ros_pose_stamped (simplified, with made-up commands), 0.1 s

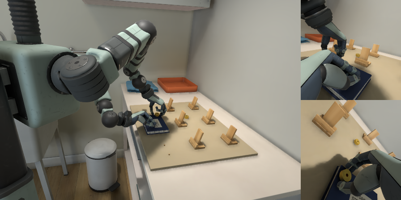R 516 -192 47, 1 0 -100, 57 -82 0, 31, tips 13 17 104, 20 62 105, 5 61 105, -8 34 55. L 398 -243 57, 34 -82 -46, -94 -25 -23, 0, tips 12 -33 104, 18 -40 105, 3 -41 105, -10 -41 101. Base. Camera -233 -599 472, 79 48 -38, 53 -85 4
right_pose: {position: {x: 0.5163, y: -0.1917, z: 0.0467}, orientation: {x: 0.953, y: 0.301, z: 0.003, w: 0.001}}
right_gripper: {position: 0.0315}
right_thumb: {thumb_x: 0.0125, thumb_y: 0.0174, thumb_z: 0.1044}
right_index: {index_x: 0.0198, index_y: 0.0616, index_z: 0.1055}
right_middle: {middle_x: 0.0054, middle_y: 0.0615, middle_z: 0.1049}
right_ring: {ring_x: -0.0081, ring_y: 0.0340, ring_z: 0.0554}
left_pose: {position: {x: 0.3976, y: -0.2428, z: 0.0567}, orientation: {x: 0.640, y: -0.566, z: 0.466, w: 0.230}}
left_gripper: {position: 0.0000}
left_thumb: {thumb_x: 0.0118, thumb_y: -0.0332, thumb_z: 0.1037}
left_index: {index_x: 0.0180, index_y: -0.0401, index_z: 0.1048}
left_middle: {middle_x: 0.0035, middle_y: -0.0407, middle_z: 0.1047}
left_ring: {ring_x: -0.0096, ring_y: -0.0412, ring_z: 0.1013}
base: {forward: 0.0000, left: 0.0000, turn_left: 0.000}

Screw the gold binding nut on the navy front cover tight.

right_pose: {position: {x: 0.5174, y: -0.1915, z: 0.0464}, orientation: {x: 0.874, y: 0.485, z: 0.003, w: 0.000}}
right_thumb: {thumb_x: 0.0127, thumb_y: 0.0176, thumb_z: 0.1044}
right_index: {index_x: 0.0198, index_y: 0.0618, index_z: 0.1054}
right_middle: {middle_x: 0.0055, middle_y: 0.0615, middle_z: 0.1048}
right_ring: {ring_x: -0.0082, ring_y: 0.0340, ring_z: 0.0555}
left_pose: {position: {x: 0.3972, y: -0.2426, z: 0.0506}, orientation: {x: 0.641, y: -0.569, z: 0.462, w: 0.229}}
left_thumb: {thumb_x: 0.0126, thumb_y: -0.0370, thumb_z: 0.1025}
left_index: {index_x: 0.0184, index_y: -0.0403, index_z: 0.1048}
left_middle: {middle_x: 0.0036, middle_y: -0.0397, middle_z: 0.1046}
left_ring: {ring_x: -0.0103, ring_y: -0.0428, ring_z: 0.1023}
base: {forward: -0.0001, left: 0.0000, turn_left: 0.000}
